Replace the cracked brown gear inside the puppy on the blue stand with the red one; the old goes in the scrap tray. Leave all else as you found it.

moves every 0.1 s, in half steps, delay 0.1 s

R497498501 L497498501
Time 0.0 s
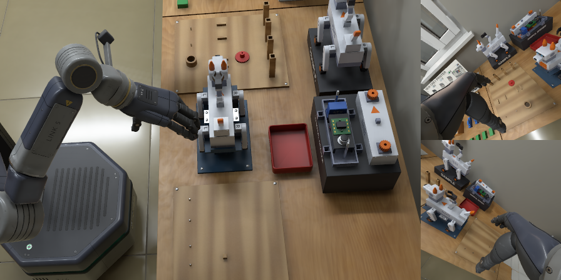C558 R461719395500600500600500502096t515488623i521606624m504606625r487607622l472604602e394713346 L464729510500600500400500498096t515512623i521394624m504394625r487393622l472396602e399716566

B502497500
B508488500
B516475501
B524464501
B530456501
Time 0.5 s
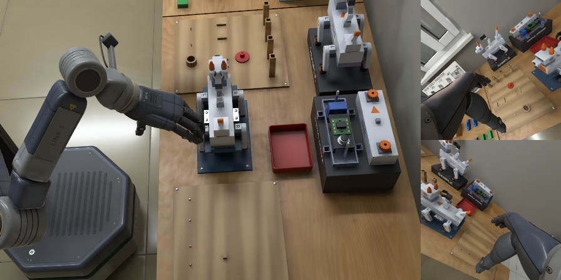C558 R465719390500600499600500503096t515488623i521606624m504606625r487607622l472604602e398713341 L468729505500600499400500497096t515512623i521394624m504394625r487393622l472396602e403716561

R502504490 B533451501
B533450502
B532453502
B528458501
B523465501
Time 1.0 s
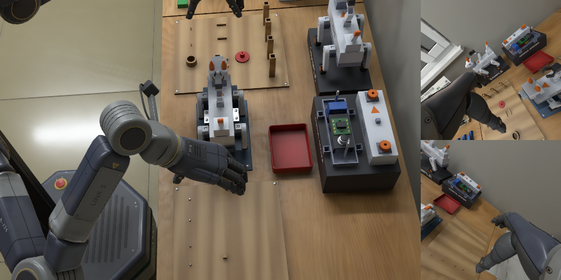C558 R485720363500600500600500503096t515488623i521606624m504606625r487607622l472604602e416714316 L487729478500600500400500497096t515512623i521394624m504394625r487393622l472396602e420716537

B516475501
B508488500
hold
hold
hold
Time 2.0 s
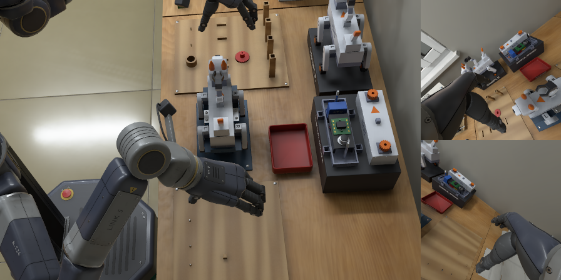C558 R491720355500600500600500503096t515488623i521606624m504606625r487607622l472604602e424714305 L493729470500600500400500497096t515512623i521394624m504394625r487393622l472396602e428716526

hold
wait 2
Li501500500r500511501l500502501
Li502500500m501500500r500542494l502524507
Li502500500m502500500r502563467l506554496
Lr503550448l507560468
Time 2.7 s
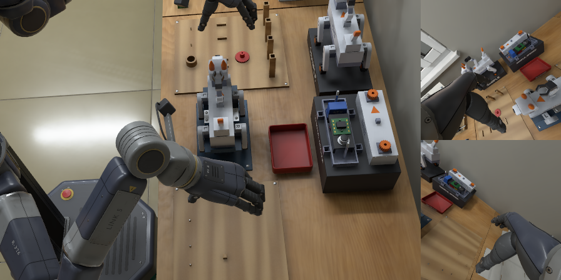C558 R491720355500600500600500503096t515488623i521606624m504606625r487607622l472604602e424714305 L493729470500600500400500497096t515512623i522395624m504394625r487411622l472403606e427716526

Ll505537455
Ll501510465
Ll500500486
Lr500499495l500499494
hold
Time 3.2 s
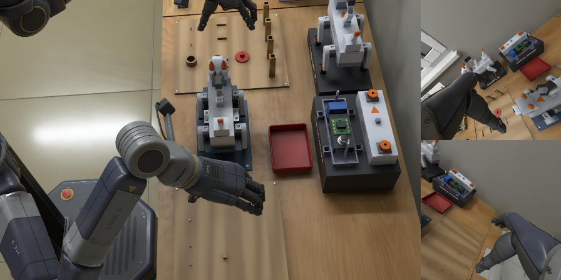C558 R491719355500600500600500503096t515488623i521606624m504606625r487607622l472604602e424713305 L493729470500600500400500497096t515512623i523394624m506394625r490461570l478461563e427716526

Ri501500500r500489501l500498501
Ri502500500m501500500r500458494l502476507
Ri502500500m502500500r502437467l506446496
Rm502500500r503450448l507440468
Rl505463455
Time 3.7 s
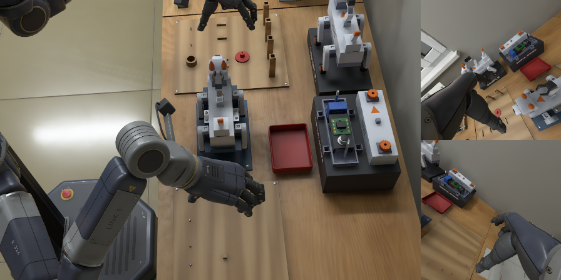C558 R491719355500600500600500503096t515488623i523605624m505606625r488561613l474575609e424713305 L493729470500600500400500497096t515512623i523394624m506394625r490460566l479461560e427716526

Rl501490465
Rl500500486
Rt500501500i500498501m500499500r500501495l500501494 Lt500499500i501502501m500501500
R497504516502500501500t500509501i500488501m500491500 L495502496498500499500t500491501i501512501m500509500
R497512542506500501500t500511501i500486501m500488500 L492508488494500499500t500488501i500514501m500512500
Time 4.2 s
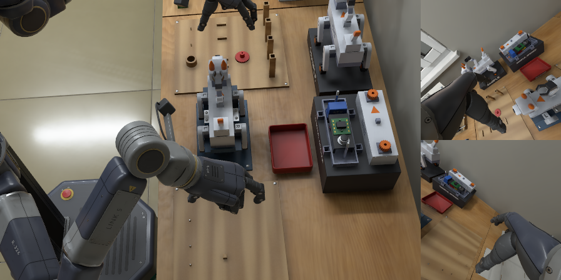C558 R491719355500600500600500503096t515488623i523605624m506606625r490539569l479538562e424713305 L493729470500600500400500497096t515512623i523395624m506394625r490460566l479461560e427716526

R495522570509500500500t500514501i501489500m500488500 L490512483489500500500t500486501i500511500m500512500
R495530590512500499500t500512500i501490500m500488500 L489514480487500499500t500490500i500503499m500511500
R492534602513500499500t500512500i500491500m500488500e537518536 L488516477485500500500t500495500i500504500m500505500
R492536606515500500500t500506500i500496500m500495500e539518541 L487520475485500500500t500498500i500501500m501500500
R493536604515500500500t500504500i500497500m500495500e538522543 L485522474483500499500t500487500i500507501m500505500r500500498l500500499
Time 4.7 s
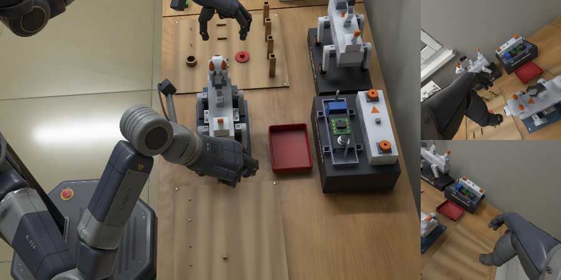C558 R490726375500600509600500503064t515507624i524585626m506587625r490540566l479539560e431718312 L491732465500600490400500497069t515495624i524410625m506411625r490460566l479461560e427722525

R494540602515500500500t501516499i499493500m500493499r500500498l500500499e536526547 L485524474483500499500t500498500i500501500m500501500r499500500l501500500
R494540602515500500500t500501500i500499500m500499500r500500499l501500500e535526550 L486524476483500499500t501487499i499507500m500508499r500500499l500500499
R492544602515498500500t501520497i499490499m500490498r500500498l500500499e531528553 L487526479485500500500t500506500i500498500m500499500r500500501l500500501
R493546595515500500500t499493500i500503499m500502500r500500501l500500501 L489526484487500499500i500498500
R495550585513500499500i500503500 L492522488489500500500
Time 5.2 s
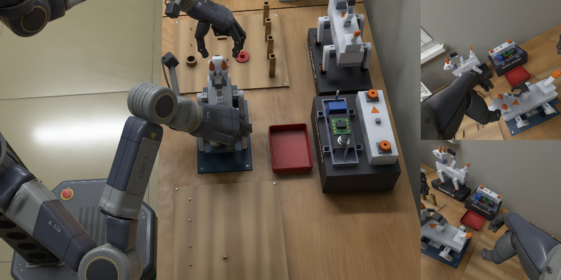C558 R489737404499597523600500504045t515519624i523579626m506580625r490540565l479539559e441724325 L488739458501597475400500497055t516486624i523416626m506416625r490460565l478461559e424732525

R494548563511500500500i501506500 L494518493494500499500m500499500
R495542535507500499500t500495500 L497516497496500500500
R497528512 L497512497
R497512501
R499500497502500501500
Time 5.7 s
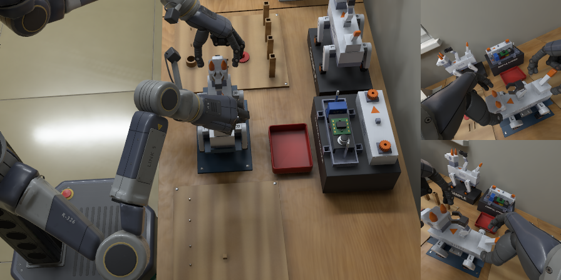C558 R488749419499595530600500503056t515511624i524582625m506582625r490540566l479539560e443733332 L487744456501595469400500497066t515494625i524413626m506413625r490460566l478461560e421738524

hold
R498498499
hold
hold
R496496498
L496498498
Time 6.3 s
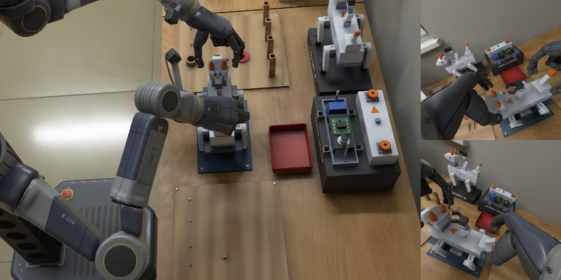C558 R488749419499595531600500503056t515511624i524582625m506582625r490540566l479539560e442733332 L487744456501595469400500497066t515494625i524413626m506413625r490460566l478461560e421738524

hold
hold
R498502499 L498502499
R499516497e495504496 L500514500
R501532498e490512493 L500526500498500499500
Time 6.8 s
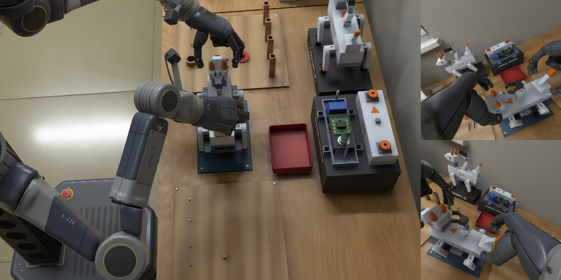C558 R488750419499595531600500504056t515511624i524582625m506582625r490540566l479539560e442733332 L487745456501595469400500497066t515494625i524413626m506413625r490460566l478461560e421738524

R501534498 L498528499
R498526499 L498524499
R496514498 L498512499
hold
R498500499
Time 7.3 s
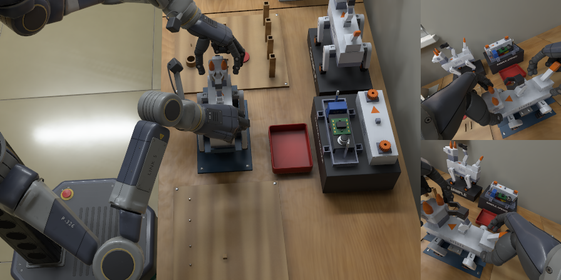C558 R488756418499595531600500503056t515511624i524582625m506582625r490540566l479539560e440737331 L487750455501595469400500497066t515494625i524413626m506413625r490460566l478461560e418742524

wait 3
Rt500506500i500495500m500495500 Lt500496500i500504500m500505500
hold
Rt500506500i500495500 Lt500496500i500504500m500505500
Rt500504500i500495500m500496500 Lt500496500i500504500m500505500
Rt500504500i500495500m500496500 Lt500496500i500504500m500505500
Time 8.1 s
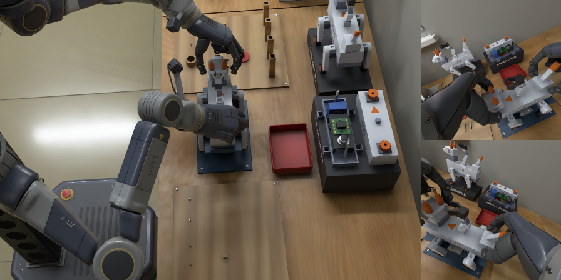C558 R488756418499595531600500503045t515517624i524577625m506577625r490540566l479539560e440737331 L487750456501595469400500497057t515490625i523417626m506418625r490460566l478461560e418742524

Ri500495500m500496500 Lt500496500i500504500m500505500
Rt500503500i500496500m500496500 Lt500496500i500505500m500505500
Rt500504500i500496500m500496500 Lt500496500i500505500m500505500
Ri500496500m500496500 Lt500496500i500506500m500505500
Rt500499500i500496500m500496500 Lt500496500i500506500m500501500
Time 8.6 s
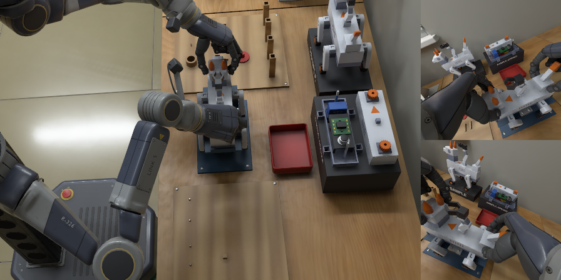C558 R488756418499595531600500503034t515521624i524570625m506571625r490540566l479539560e440737331 L487750456501595469400500497044t515484625i523424626m506425626r490460566l478461560e418742524

Ri500501500m500499500 Lt500499500i500501500
Rt501514497i499494498m500495498r500500499l500500498 Lt501485498i499507499m500507498r500500498l501500498
Rt503529492i498488497m500490496r500500497 Lt502471493i499513497m500514496r500500497
Rt504538486i498483495m500485494l501500497 Lt503462488i498519495m499519493r500500497l501500497
Rt504536487i498483495m499485494r500500497 Lt503464488r500500497
Ri498481495m499483494r500500497l501501497 Lt503463487i498521494m499520493r500500497l501500497
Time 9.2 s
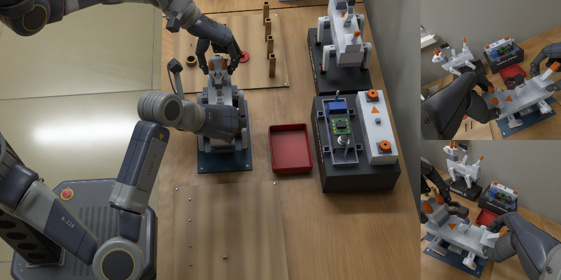C558 R488756418499595531600500504030t515524624i524569625m506569625r490540563l479539557e440737331 L487750455501595469400500497040t515482624i523427626m506427625r490460563l479461557e418742524

R500494500r500500497 L500496500r500500497
R500488500r500500497l500500498 L500490500r500500497l500500498
R498482499t504536486r500500497l500500498 L497484501r500500497l500500498
R498476499 L497478501
R496472498t504537486i498483494m500485493r500501498l500501498 L497468501t504462487r500499498l500499498e511478505
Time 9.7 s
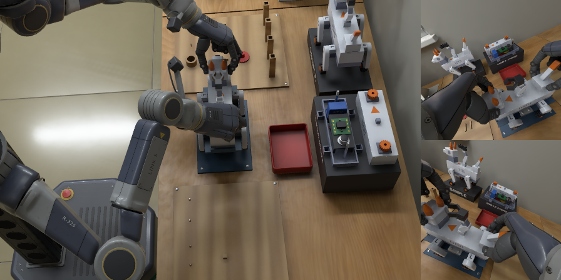C558 R489754418499595531600500503030t515523624i524568626m506568625r490540559l479540554e440736331 L487749456501595469400500497040t515482624i523427625m506427625r490460559l479461554e418742524

R496470500498500499500 L496470498e515472505
R498468495 L497466501
R495474487r499501499l500501499 L493464506r499499499l500499499
R490492467 L485474513
R485514445e464518453 L475492522
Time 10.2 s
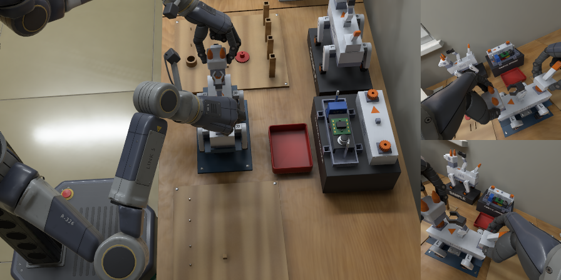C558 R488747416499595530600500503030t515523624i525568625m507568625r490541557l478541552e442732331 L486740457501595469400500497040t515482624i523427625m506427625r490459557l478459552e421736525

R481536428r500501499l500500499e443534440 L466516533r500498499l500499499
R479552419e425548438 L460540541
R479562414e410554441 L457558547
R479566414e403552448 L457572549
R480568417e400550460 L457582547
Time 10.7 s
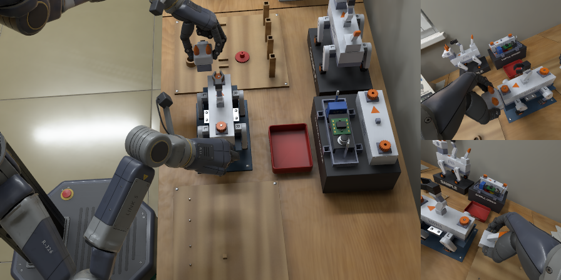C558 R483760396499595531600500503030t515523624i525568625m507568625r490542556l478542551e425742317 L477750467501595469400500497040t515482624i523427625m506427625r490457556l478458551e407744529

R481570419e397546470 L460586541
R482572422e398540479 L464586537
R481576424e403534488 L470586533
R484572436 L478580525
R488562453 L484570517e444532464
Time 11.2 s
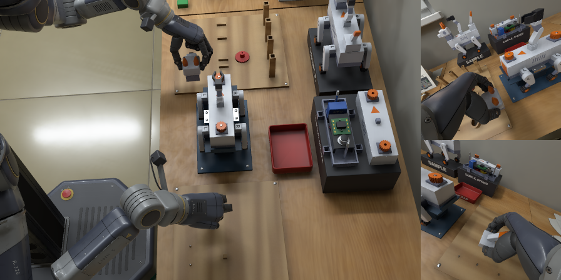C558 R478780375499595531600500503030t515523624i525568625m507568625r490542556l478542551e397754309 L468773478501595468400500497040t515482624i523427625m506427625r490457556l478458551e380762523

R493550471 L490554509e461520474
R497536488t505536486r500501500 L494538504e479512484
R499522497 L497520501
L499506502
hold
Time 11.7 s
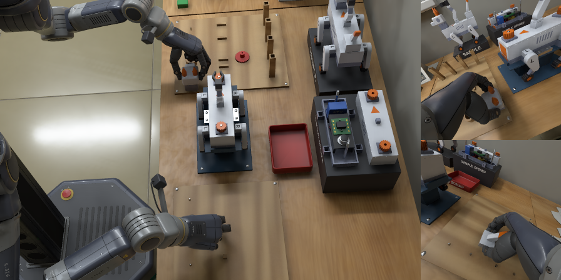C558 R478790370499595531600500503030t515523624i525568625m507568625r490543556l478542551e387758310 L466784479501595469400500497040t515482624i523427625m506427625r490457556l478458551e371768516

L497500501
R497498501
Rt503519495i498491498m499492497 Lt501480496i499510498m500510497
Rt501500500i500499500m500499500 Lt500501500i500501500m500501500
Rt500499500i500501500m500501500 Lt500501500i500499500m500499500
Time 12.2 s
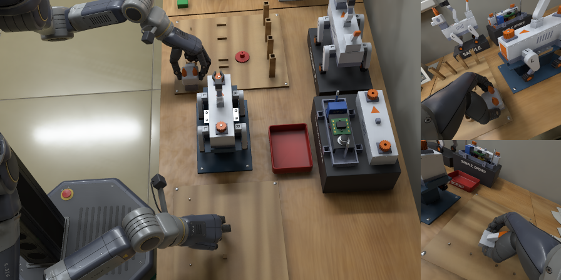C558 R477790370499595530600500503031t516523624i524569626m507569625r490543556l478542551e387758310 L466784479501595469400500497040t515483624i523427626m506427625r490457556l478458551e371768516

Rt499498500i500502500m500503500 Lt500502500i500497500m500497500
Rt499498500i500504500m500504500 Lt500502500i500496500m500496500
Rt500494500i500507500m500507500r500499502l500499501 Lt500505500i500493500m500493500r500501502l500501501
Rt500496500i500505500m500504500r500498504l501497503 Lt500503500i500496500m500496500r500500504l501503503
Rt500498500i499503500r500499503l501498505 Lt500501500r500501503l500501504
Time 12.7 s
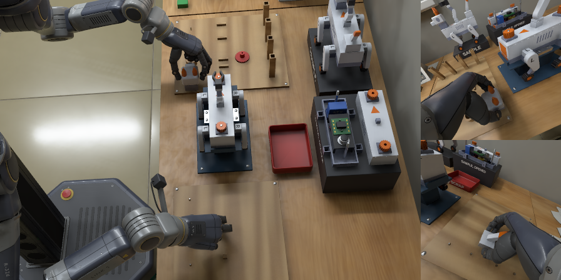C558 R477790370499595530600500503043t515517625i525575626m507575625r490542557l478541551e387758310 L466785479501595469400500497052t515488625i524421626m506421626r490458557l478459551e371768516

Rt500501500r500499506 Lt500498500r500502506l500501503
Rl500500502 Lr500502505l500499504
R498492499r500499505l500500502 L498488499r500501505l501501504
R498478499r500500502 L498470499r500500502l501501504
R498460499r500500502l501500502 L498456499r500500502
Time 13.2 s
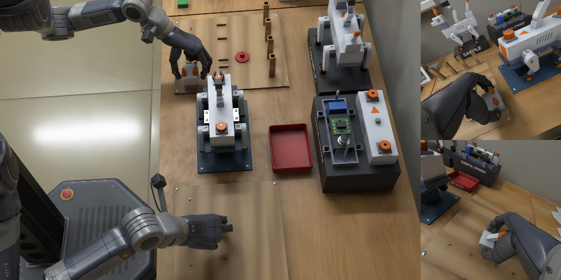C558 R477789369499595530600500503044t515517624i524576626m507576625r490540565l478539557e387758310 L466783479501595469400500497052t515487625i524420626m506420626r490460565l478460558e371768517

R497446501m499500500 L497454501
R499438502l500500502 L500464500
R499436502e529468480 L498482499
R498442499
R498454499
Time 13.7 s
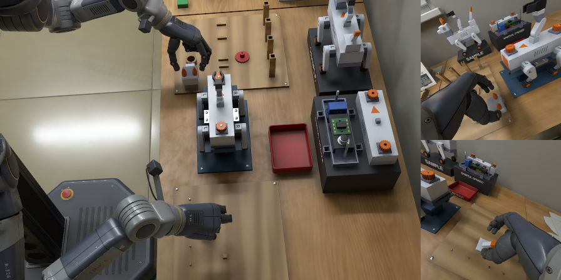C558 R477774370499595530600500503044t515517624i524576626m506576625r490540566l478539559e392752307 L466774479501595469400500497052t515487625i524420626m506420626r490460566l479461560e376764521

R498470499
hold
hold
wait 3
R497498501 Lt499502500i499496500m500505498
Lt500510501i497488501m499521488
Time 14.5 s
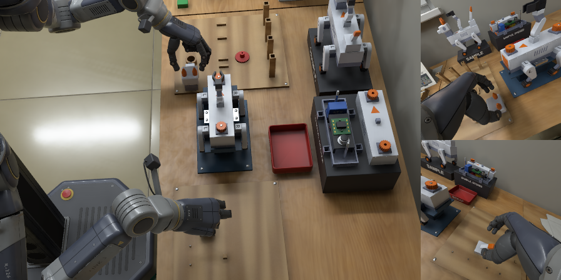C558 R477769369499595530600500503044t515517624i524576626m506576625r490540566l478539559e395749305 L466775479501595469400500497052t515487625i524420626m506420626r490460566l479461560e376764521

Lt500519500i494480500m499533469
Lt500522499i493480498m500528460
Lt500515498i495488497m501514468
Lt500508498m501504481
Lm501501491
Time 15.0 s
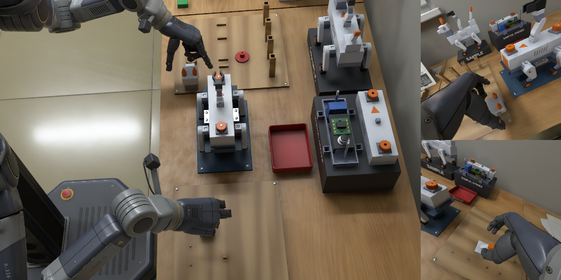C558 R477769370499595530600500503044t515517624i524576626m506576625r490540566l478539559e395749305 L466775479501595469400500497068t515510624i516397625m505456584r490460566l479461560e376764521

Lm500500495
hold
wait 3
Rt500499500i500501500
Rt500493501i499509501m500491497
Rt499483501i495519501m499475480
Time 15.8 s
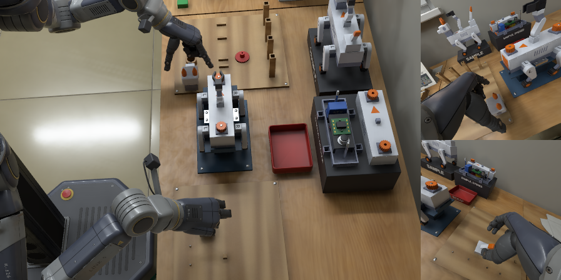C558 R477769370499595530600500503044t515517624i524576626m506576625r490540566l478539559e395749305 L466775479501595469400500497071t515512623i515396624m506457574r490460566l479461560e376764521

Rt500476499i494525498m500469459
Rt500478498i493519497m501479460
Rm501493475
Rm500500489
Rm500501494
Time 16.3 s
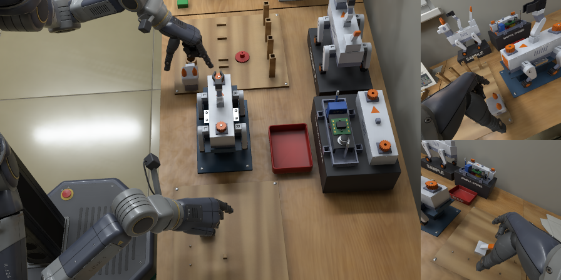C558 R477769370499595530600500503070t515489623i516605624m506543580r490540566l478539559e395749305 L466775479501595469400500497071t515512623i515396624m506457574r490460566l479461560e376764521

hold
hold
hold
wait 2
R503490519500496500500t500505501i500499500 L501484498501502498500t500496501i500502500
R507480538498494499500t500514501i500491501 L504468495503504499500t500484502i500510501
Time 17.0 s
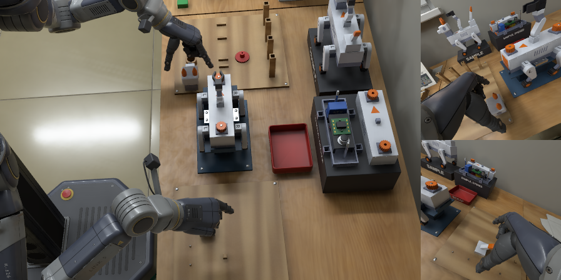C558 R477769370499595530600500504071t515488623i515605624m506544574r490540566l478539559e395749305 L466774479501595469400500497071t515512623i515396624m506457574r490460566l479461560e376764521

R511472553498492499500t500515501i500486501 L510456487503508499500t500483502i500512501
R512468562496490498500t500512500i500485501e572470510 L515450480503510499500t500487501i500510500
R513466569496490498500t500512500i500486500e579464515 L523448473504510500500t500490499i500510499
R513464574496490500500t500513500i500487500 L528446466504510500500t500490500i500510500
R516462577497488501500t500513500i500487500 L533448460503512499500t500489500i500511500e580446518
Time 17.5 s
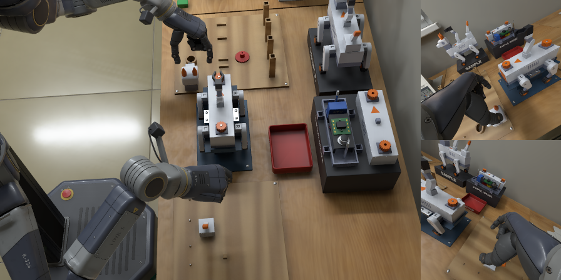C558 R481761386497596527599499512040t515509624i515584625m506544574r490540566l478539559e412743308 L471762474499596472400500505041t515491625i515414625m506457574r490460566l479461560e388756528

R516464577496488498500t500511500i500488500 L535452456503512499500t500489500i500512500
R514468576496488498500t500509500i500495500 L539458452503512499500t500491500i500512500
R514470576496488498500t500501500i500496500e568464550 L540466450503512499500t500493500i500505500
R514476572498490499500t500502500i500497500e558466547 L536476453503512499500t500498500i500504500
R511482564498492499500t500503499i500496499 L531488459503510499500t500501500
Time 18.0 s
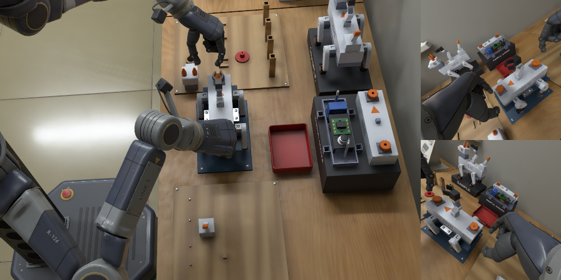C558 R486752407494597523597500523021t515522625i515572625m506544574r490540566l478539559e433733319 L481751462496597475401500516020t515478625i516428626m506457574r490460566l479461560e410743529

R510490552498492499500t501516497i501485497m500500498r500500498l501500498 L525498467503506499500t501492498i501511498m500500499r500500499l500500499
R506498540499494497500t500505499i500496499m500499500r500500499l501500500 L519504478503504499500t500498500i499501500m501500500r499500500l501500500
R504510526499496497500t501515496i502486496m500500498r500500498l500500499 L509512484501504498500m500500501r499500500l500500501
R501516513t499493502i499507502m500500501r500500501l500500501 L501518492501504498500m500500501r500500501l500500501
R498510504500498500500l500500501 L499514497r501500500
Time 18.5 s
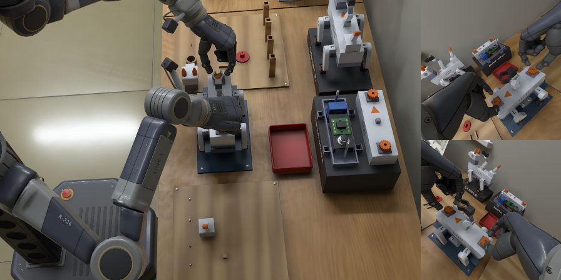C558 R488752418494598521596500529001t516535622i517559622m506543573r490540565l479539558e442729329 L487752455495597478402500522016t515475625i515431626m506457574r489460566l479461560e418740525

R498502499
L498498499
hold
R498502499 L498500499
R496510500 L498510499
R497518497 L495518496
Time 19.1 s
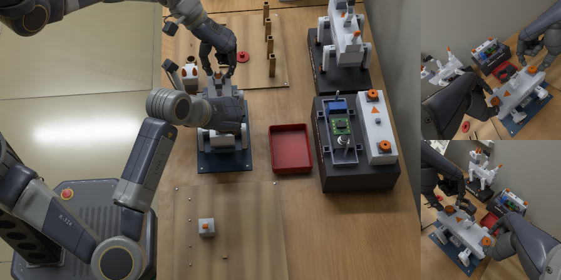C558 R488754419494598521596500529016t514525625i515569625m506544574r490540566l479539559e442730329 L487753455495597478403501523017t515476625i515431626m506457574r490460566l479461560e418741524

R504514476 L489512475
R509504456e477504468 L484504458e518494488
R491498461e480500471 L476500470502500501500
R472498483e486504483 L470498498
R470500513e501504503 L480498526
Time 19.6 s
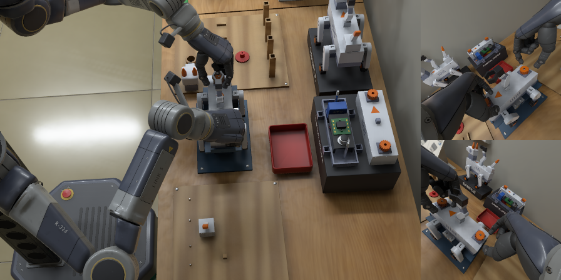C558 R489756412494598521596500529016t514525625i515569625m506544574r490540566l479539559e438732324 L484756449495597478403500523017t515476625i515431626m506457574r490460566l479461560e419742523

R474500534500500500500e513500519 L493498541
R474498539e516498523 L496500544
R468498543e516498523 L495500550i499502499
R468500552i502493499 L500500559i499504499
R480500559i503486499 L513500560i498511498
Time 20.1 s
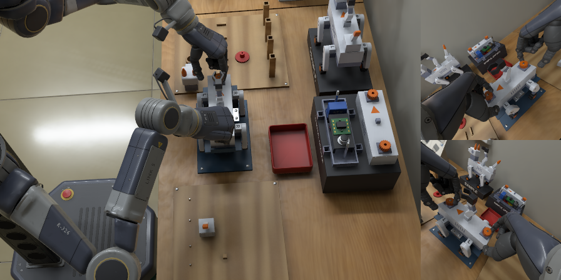C558 R483756415495597522596499527022t514525625i513581626m506544574r490540566l479539559e439732327 L481756455495597478403500525022t515476625i518422627m506457574r490460566l479461560e412744526

R519500546i504480498 L537498525i499517498
R562498519i501492499 L565496483i499505499
R561500485i499500500 L551500455i499500500
R538500464i499503501e494496484 L517500451i500498501
R524498460e489496475 L501498454
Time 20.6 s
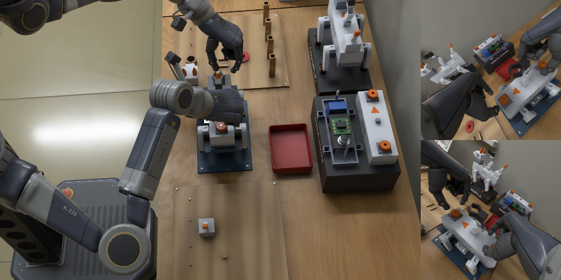C558 R490756425493598521596500530015t514525625i516566625m506543574r490540566l479539559e444731334 L492756459494597478403500523016t515476625i515433625m506457574r490460566l479461560e418741525

R526496461t495502499 L499498453t505497500i500499500
R525498454 L497500448t511495500
R514500445t489507499 L484500447t517492500e513498490
R475498443t484510499 L452500466t520488501e483510508
R438506457t482511499 L431500493t524482500e457522523
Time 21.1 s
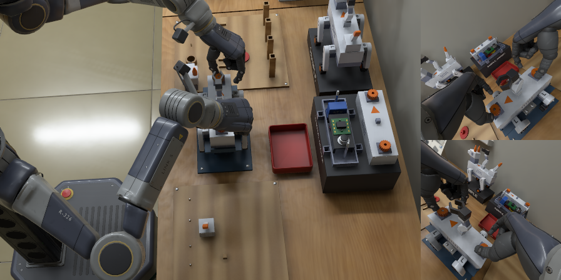C558 R494755418494597522596500529024t531517625i515569626m506543574r490540566l479539559e441731329 L491756452495598479403499522029t499488623i515431625m506457574r490460566l479461560e423740521

R439508499t485506498 L449500530t505494499e453520527
R460498535t497500500 L478498549t498502500e463510523
R471496546t502498501 L492498553t495504501e470504518
R469498541t504497501 L493500550t496503501e471504516
R467500549 L502500555i498506499e474502515
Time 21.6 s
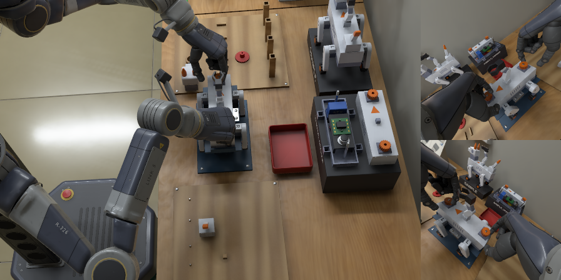C558 R484756415495598521596499527018t513526624i514575626m506543574r490540566l479539559e439733326 L481756454495597478403500524018t517474624i517426626m506457574r490460566l479461560e414744526

R478500554t501499500i503486499 L510502552i498514499e487498510
R519500541i503481498 L536500518i500515498e523488493
R564498518i500494499 L565496483i500504500e554478478
R563500486i499501500 L552500457i500499500e551482474
R537502466 L519502452e532492481
